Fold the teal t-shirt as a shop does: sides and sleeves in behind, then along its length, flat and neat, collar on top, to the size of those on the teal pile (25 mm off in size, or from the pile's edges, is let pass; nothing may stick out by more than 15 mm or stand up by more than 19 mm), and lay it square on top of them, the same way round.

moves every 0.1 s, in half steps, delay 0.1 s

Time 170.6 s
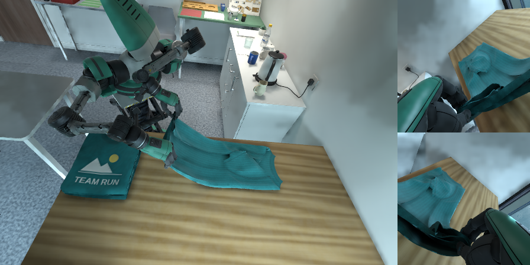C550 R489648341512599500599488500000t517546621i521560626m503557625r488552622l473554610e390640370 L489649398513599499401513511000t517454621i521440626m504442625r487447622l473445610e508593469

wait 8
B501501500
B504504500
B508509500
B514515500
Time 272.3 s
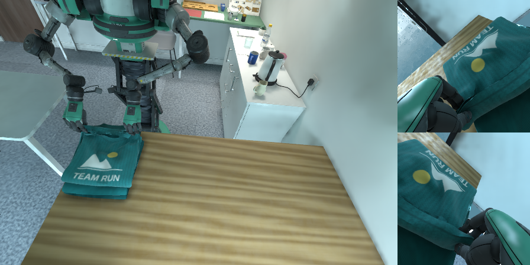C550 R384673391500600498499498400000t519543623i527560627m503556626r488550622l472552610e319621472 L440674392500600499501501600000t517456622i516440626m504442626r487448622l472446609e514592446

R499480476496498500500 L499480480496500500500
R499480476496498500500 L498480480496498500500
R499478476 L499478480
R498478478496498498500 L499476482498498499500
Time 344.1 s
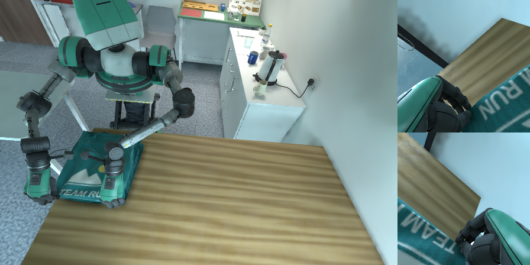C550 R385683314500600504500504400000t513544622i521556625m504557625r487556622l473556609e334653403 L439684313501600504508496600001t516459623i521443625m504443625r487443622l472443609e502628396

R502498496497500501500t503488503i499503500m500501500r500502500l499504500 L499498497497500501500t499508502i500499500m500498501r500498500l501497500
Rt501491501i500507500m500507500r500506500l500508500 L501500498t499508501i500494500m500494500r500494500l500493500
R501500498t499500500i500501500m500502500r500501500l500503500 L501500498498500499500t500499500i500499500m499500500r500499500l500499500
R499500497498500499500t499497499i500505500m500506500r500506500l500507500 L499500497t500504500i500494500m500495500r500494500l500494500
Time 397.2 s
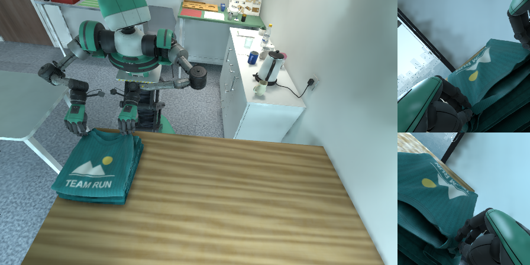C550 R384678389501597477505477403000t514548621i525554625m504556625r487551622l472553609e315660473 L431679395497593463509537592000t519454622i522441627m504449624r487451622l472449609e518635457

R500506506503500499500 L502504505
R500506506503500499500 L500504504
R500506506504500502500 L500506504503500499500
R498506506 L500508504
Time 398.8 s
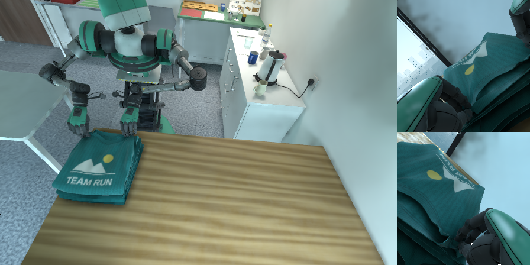C550 R384684392501598482505482402000t515548621i525554625m504556625r487551622l472553609e315661474 L432685396497594465509535593000t519454622i522441627m504449624r487451622l472449609e518637458

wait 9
R501500503503500499500 L501500503
Rt504517491i495488495m501493496r500501500l500502500 L500500504503500499500t500480490i498519493m500504498r500498500l500498500
R500500504t502501499i496496498m501498498r500505500l500505500 L500502504t497497498i499509497m500497500r500493500l500494500
R500500506502500501500t501489503i497502501m500501500r500507500l500506500 L500502504t496507502i499503499m500494501r500492500l501494500
Rt502484503i498506500m500504500r500508500l500506500 L502502505t496513502i499499498m500490501r500491500l500490500
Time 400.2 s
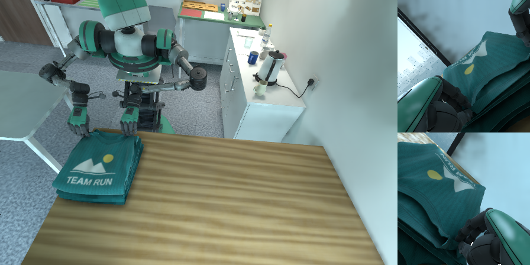C550 R384684392501599484505484402000t513547621i523556625m504557625r487554622l473556609e314661474 L432685397497594466509534594000t518456622i522441627m504448624r487447622l472446609e518637458

R498500504504500502500t502486503i498504500m500502500r500504500l500505500 L502500505t496510502i499501499m500493502r500496500l500495500
R500500506t501486502i499506500m500505500r500505500l500506500 L500500504502498501500t498512501i499495499m500492501r500494500l500492500
R500500506503500499500t501490501i500503500m500503500 L500500504t499504500i500497500m500498500r500497500l500497500
R500500504503500499500t500494500i500504500m500504500r500505500l500505500 L500500504t500504500i500494500m500496500r500494500l500494500
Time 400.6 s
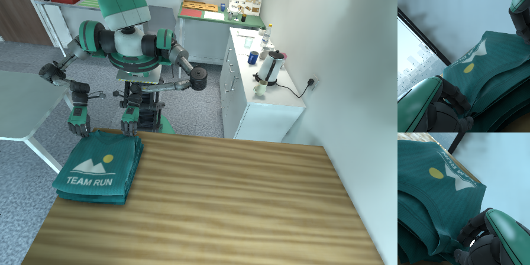C550 R384684394500599486505486401016t515530625i521561625m504561625r487561622l472563609e314661474 L432685398497594467508533594015t514469625i521440625m504438626r487440622l472438609e519637458

R498500504t500500499 L500500504t501500500i500498500m500499500r500497500l500497500
R498498504502500501500t499501499i500504500m500504500r500504500l500504500 L500502504503500499500t501503500i500496500m500496500r500495500l500495500
R498500506t499500500r500504500l500504500e496492498 L502502505t501502500i500498500m500498500r500498500l500498500
R500500504504500500500t500498500i500504500m500504500r500504500l500504500 L502500505t500504500i500496500m500496500r500495500l500496500
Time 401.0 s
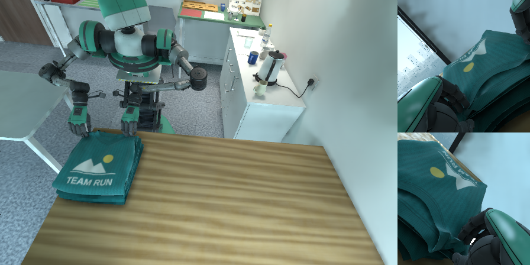C550 R384684394501599487505487401023t515528624i521565625m504565625r487565622l472567609e314660474 L432686399497595468508532594021t515471625i521435625m504435625r487435621l472433609e519637458

R500500504t500497500i500503500m500503500r500504500l500504500 L500500506t500502500i500498500m500498500r500498500l500498500
R500498504t500497500i500504500m500504500r500503500l500503500 L500500506t500504500i500496500m500496500r500495500l500495500
R500498506502500501500 L500500504502502501500m500497500
R500496504 L501496503504502500500
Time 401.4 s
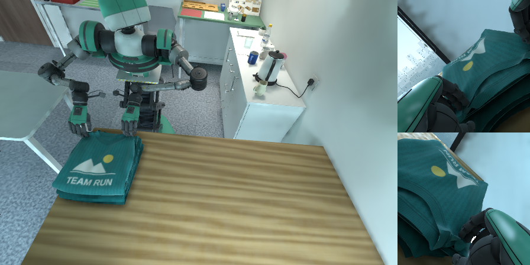C550 R384685395501599489505489401030t515525624i521569625m504570625r487570622l472572609e314660474 L432686400497595468508532594028t515475625i521431625m504431625r487431622l472429609e519637458

R501490503502500501500t500499500 L501490503504500500500e501486498
R499486502 L501486503504500500500
R499484502503500499500t500499500r500501500l500501500 L501484503504500500500t500501500
R498482504504500500500 L502482501507500499500
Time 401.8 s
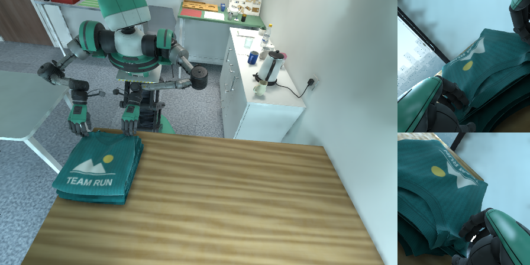C550 R383683396500600490505490401032t515524624i521571625m504571625r487570622l472572609e314659474 L432684401497596472509529595031t515476625i521430625m504430626r487429622l472427609e519635458

R498480504 L502480501507500499500
R498480504502498501500 L502480501507502499500
R498480504502498501500 L501478503506502500500i500499500m500499500
R498478504504500500500 L501478503506500500500
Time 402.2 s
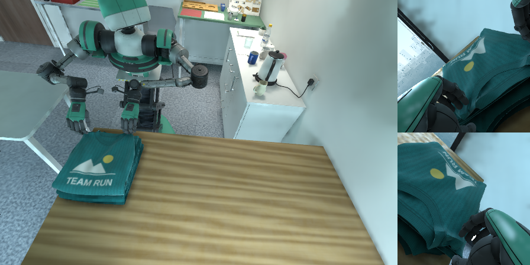C550 R383679397500600492506492400033t515523624i521571625m504571625r487571622l472573609e314658472 L433680401498597476510524597032t515477625i521430625m504430626r487429622l472427609e520633458

R499478502 L501478503507500499500
R499480502504500502500 L502480501507500499500
R499480502502498501500t500499500i500501500 L504482502507500499500t500501500
R498482504 L504482502507500499500
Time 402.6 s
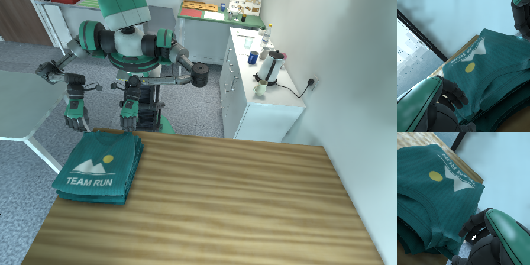C550 R383675397500600495506495400033t515523624i521571625m504571625r487571622l472573609e315656471 L433676402498598481510519598033t515477625i521429625m504429626r487429622l472427609e520631458

R498484504503500499500 L502482501507500499500
R499484502 L499484502
R499486502502500501500 L502488501504500500500
L502492501
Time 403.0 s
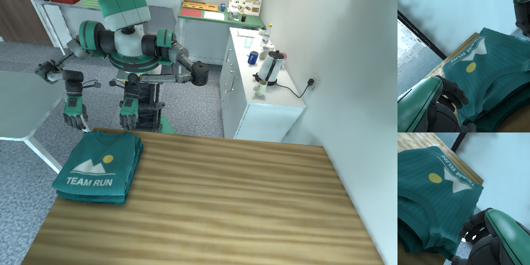C550 R383672398501600496506496400034t515522624i521571625m504571625r487571622l472573609e315655470 L433673402499599485510515598034t515478625i521429625m504429626r487429622l472427609e520629458

hold
hold
hold
R502502496i500499500 L501502498
R500504494t500501500 L504504495502502501500t500499500m500501500r500501500l500501500
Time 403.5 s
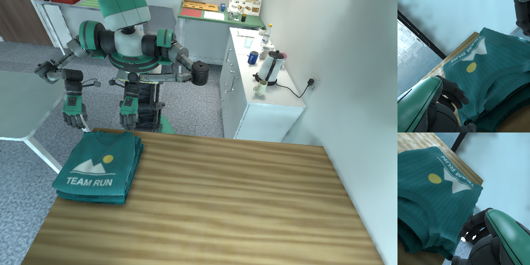C550 R383671398500600496507496400034t515522624i521571625m504571625r487571622l472573609e315655470 L434672402499599486510514598034t515478625i521429625m504429626r487429622l472427609e520629458

R499504491503500499500t501504500m500499500 L506506492i500501500
R498506488t500501500r500499500l500499500 L506506492t500498500i500502500m500502500
R499508487502500501500t501505499i500498500m500498500 L506508492503500499500t501494499r500501500
R498510488t500499500i500499500m500499500 L507510492t500498500r500501500l500501500
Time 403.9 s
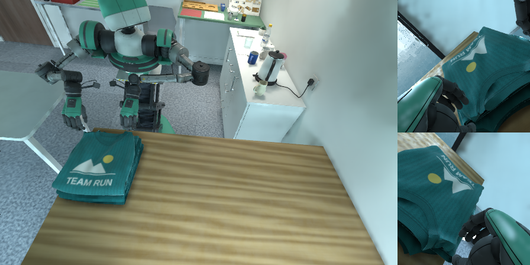C550 R383672396501600498507498400031t515525624i521571625m504570625r487571622l472573609e316656469 L435674401498599487511513599031t515476624i521430625m504430626r487430621l472428609e520629458

R498510488502502501500t500503500 L506512492503500499500t500496499i500502499m500502499e502496501
R500512489t500498500r500499500 L506512492503502499500t500501500i500502500m500501500r500501500l500502500
R500512489t500503500i500499500m500499500 L506512492t500497500m500502500r500501500
R499514491502500501500t500499500l500499500 L505514493502500501500t500501500m500501500r500502500
